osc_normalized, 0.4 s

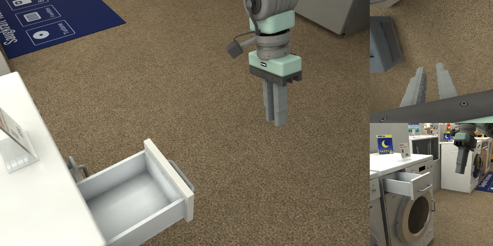R 801 14 887, 35 -3 -94, -93 15 -35, 19. Camera 1104 -433 1384, -58 39 -72, 56 83 0

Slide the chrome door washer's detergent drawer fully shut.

[-0.131, -0.345, -0.478, -0.276, -0.064, 0.111, 0.99]
